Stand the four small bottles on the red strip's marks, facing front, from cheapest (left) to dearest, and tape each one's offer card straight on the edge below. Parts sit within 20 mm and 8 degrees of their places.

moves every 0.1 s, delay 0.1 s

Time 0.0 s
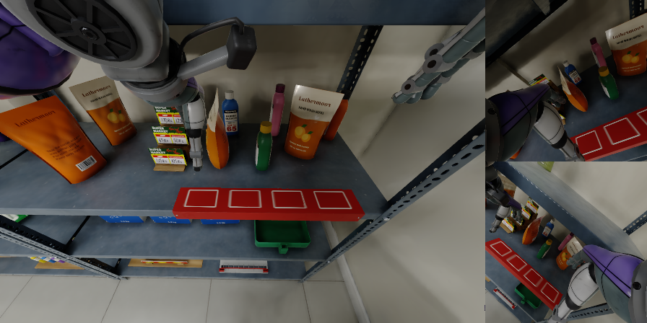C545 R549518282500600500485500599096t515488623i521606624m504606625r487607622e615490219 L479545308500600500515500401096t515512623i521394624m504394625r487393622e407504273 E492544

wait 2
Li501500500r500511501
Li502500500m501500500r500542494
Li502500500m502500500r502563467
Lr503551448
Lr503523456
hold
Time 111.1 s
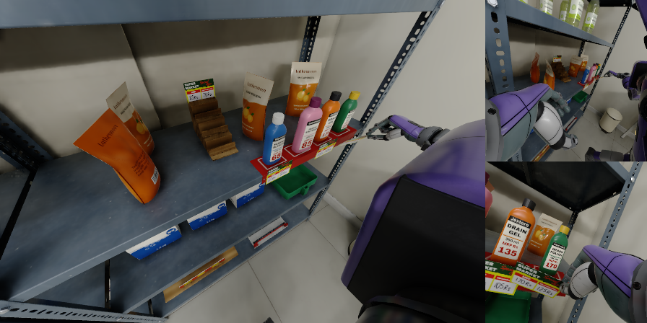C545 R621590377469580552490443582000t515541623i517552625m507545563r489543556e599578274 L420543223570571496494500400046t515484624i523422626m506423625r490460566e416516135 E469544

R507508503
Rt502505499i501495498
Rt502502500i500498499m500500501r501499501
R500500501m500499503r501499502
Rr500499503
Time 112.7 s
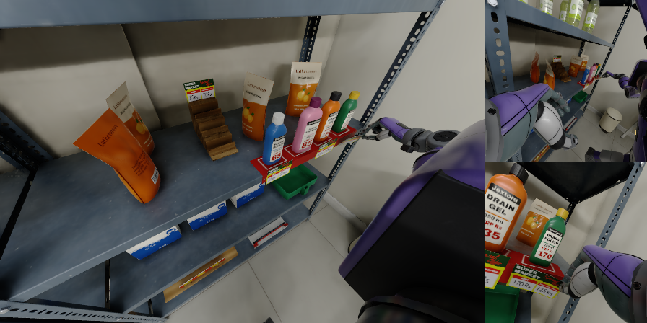C545 R620594386475581553492444582000t516541624i517553625m507544567r490542560e598577280 L420543223570571496494500400046t515484624i523422626m506423625r490460566e416516135 E469544

R495500511
R495500510500500499500
R495499509
R496500508
R496500507
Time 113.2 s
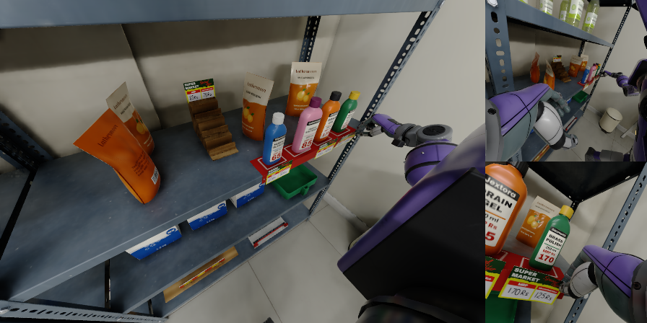C545 R617593391476581553491444582000t516540624i516553625m507544567r490542560e596575284 L420543223570571496494500400046t515484624i523422626m506423625r490460566e416516135 E469544

R497500507
R497500505
R498500503500499499500
hold
R499501502500500500500t501505498i501495498
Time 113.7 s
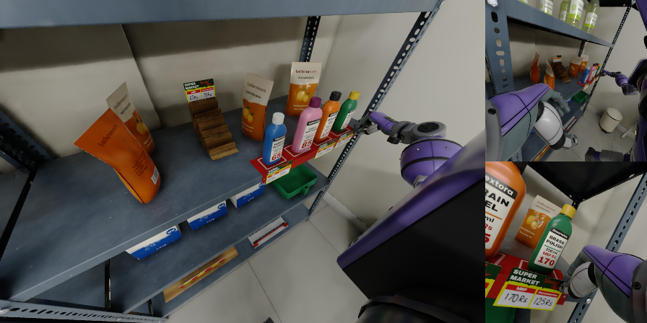C545 R616593394476582553490444582000t515540624i516553625m507544567r490542560e596574286 L420543223570571496494500400046t515484624i523422626m506423625r490460566e416516135 E469544

Rt501506498i501494498m500500499r500500499
R500501501t502507498i501494498
Rt502508498i501493498m500501498r500501498
Rm500501498r500501498
Rm500501497r500501498
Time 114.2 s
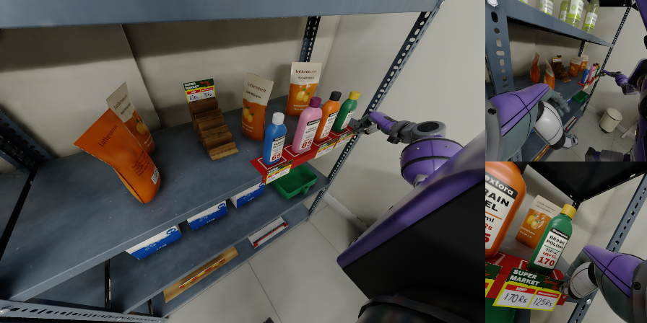C545 R616593394476582553491444582000t515539624i517553625m507545565r490542558e596574286 L420543223570571496494500400046t515484624i523422626m506423625r490460566e416516135 E469544

hold
R500501499
R501501498t502506498i501495498
R501501498t500502499i500498499
Rt500499500i500501500m500500501
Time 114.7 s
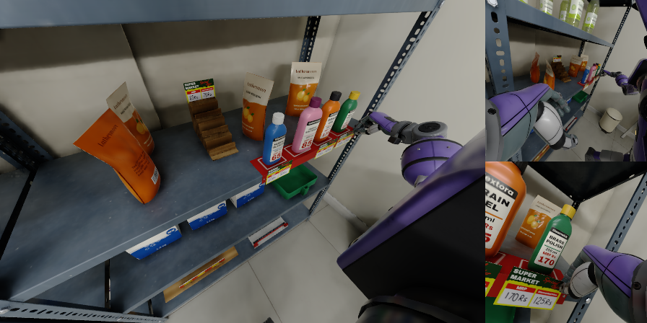C545 R616593393476582553491444582000t515540624i517552625m507545563r490543556e596574285 L420543223570571496494500400046t515484624i523422626m506423625r490460566e416516135 E469544

Rt500498500i500502500
Rt500497500i500503500
Rt500497500
Rt500494500i499507500m500499501r500499502
Ri498508500m500498504r500499505
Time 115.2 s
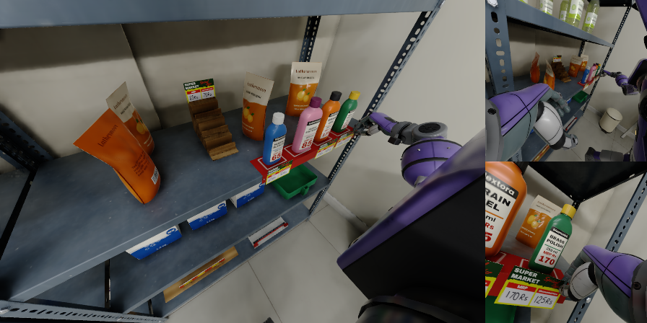C545 R616594393476582553491444582000t515536624i517555625m507545564r490543557e596575285 L420543223570571496494500400046t515484624i523422626m506423625r490460566e416516135 E469544

Ri498509501m500499503r500499505
Ri498509501m500498505r500499505
Rm500498504r500499505
Ri498508501m500499504r500499504
Ri500499501
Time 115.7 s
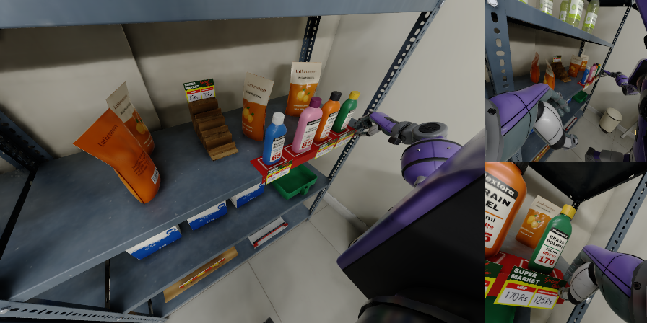C545 R616593393476581553491444582007t515532624i515565625m507542571r490541565e596575285 L420543223570571496494500400046t515484624i523422626m506423625r490460566e416516135 E469544

Ri500496500m499501502
hold
R500499500t500497500i500500499m500501502
R501490498i500502500
R501479494
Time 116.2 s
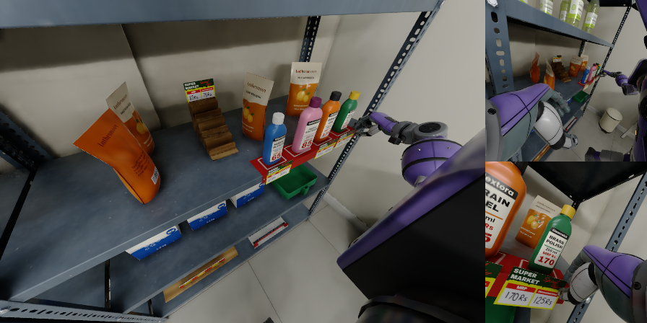C545 R617592393476581553491444582008t515530624i515563625m507543574r490540566e597574285 L420543223570571496494500400046t515484624i523422626m506423625r490460566e416516135 E469544

R497468489502498502500
R492461484504497504500
R485456483505496506500
R480455485505496507500e505502488
R475457491505496506500e504501492
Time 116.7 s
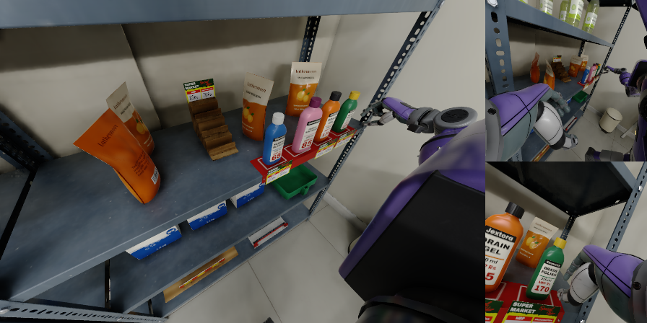C545 R611571386468576557491438578010t515529624i515564626m507543574r490540566e600575278 L420543223570571496494500400046t515484624i523422626m506423625r490460566e416516135 E469544

R472461496505496505500
R471467502504497505500
R470471505504497505500
R467473509504497504500
R465474512503497504500
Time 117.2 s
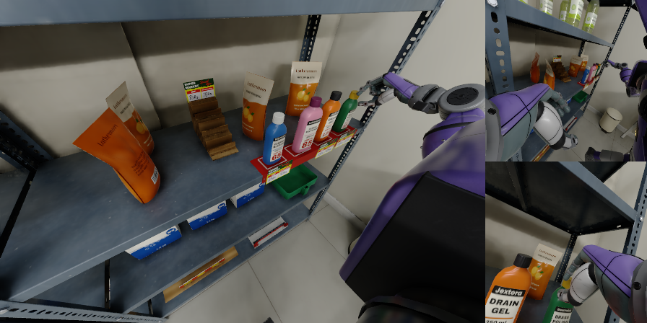C545 R595553386459569560492432573010t515529624i515564626m507543574r490540566e600574280 L420543223570571496494500400046t515484624i523422626m506423625r490460566e416516135 E469544

R463476514503497504500
R462477514503497504500
R463481513502497504500
R464484512501497503500
R461487511501496503500
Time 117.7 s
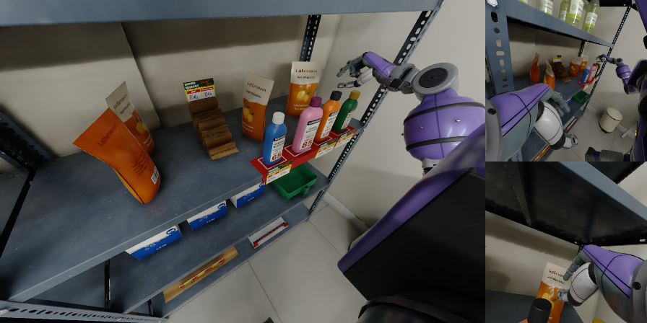C545 R575542393451564559493429570010t515529624i515564626m507543574r490540566e599570287 L420543223570571496494500400046t515484624i523422626m506423625r490460566e416516135 E469544

R457487511501496503500
R452488511501496504500
R448489510500495504500
R444490508499494503500
R443491506498494503500
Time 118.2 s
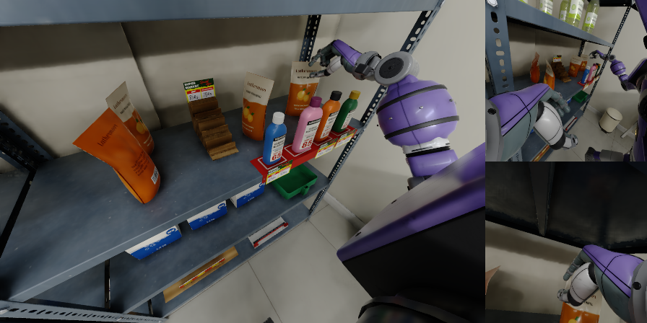C545 R549536398443561555491429570010t515529624i515564626m507543574r490540566e596565295 L420543223570571496494500400046t515484624i523422626m506423625r490460566e416516135 E469544

R443492504498494502500
R443492502497494502500
R444494501496494501500
R447495501495495501500
R451497501495495500500
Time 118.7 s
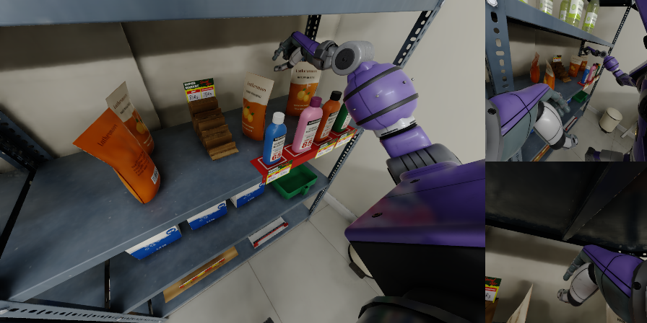C545 R520533398436563544485433573010t515529624i515564626m507543574r490540566e587560306 L420543223570571496494500400046t515484624i523422626m506423625r490460566e416516135 E469544

R456499501495496499500
R460502501494496498500
R462504502493497498500
R463506504492497497500
R464508506491497496500
